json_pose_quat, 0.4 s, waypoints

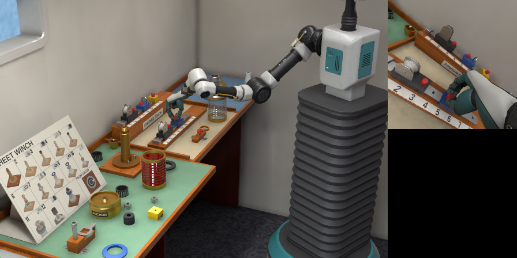R 587 -460 69, 0 0 -100, 47 -88 0, 7, tips 15 34 124, 24 57 125, 5 56 125, -10 43 56, -22 42 51. Base. Camera 2020 1463 1113, -57 -71 -42, -78 63 0
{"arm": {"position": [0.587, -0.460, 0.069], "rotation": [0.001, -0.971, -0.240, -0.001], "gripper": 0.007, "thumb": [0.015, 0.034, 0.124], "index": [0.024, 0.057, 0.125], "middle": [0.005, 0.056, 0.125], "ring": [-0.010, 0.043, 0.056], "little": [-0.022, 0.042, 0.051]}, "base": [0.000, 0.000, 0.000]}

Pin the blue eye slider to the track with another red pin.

{"arm": {"position": [0.588, -0.460, 0.062], "rotation": [0.001, -0.972, -0.237, 0.001], "gripper": 0.000, "thumb": [0.014, 0.046, 0.120], "index": [0.023, 0.050, 0.123], "middle": [0.005, 0.049, 0.122], "ring": [-0.010, 0.044, 0.055], "little": [-0.021, 0.042, 0.051]}, "base": [0.000, -0.001, 0.000]}
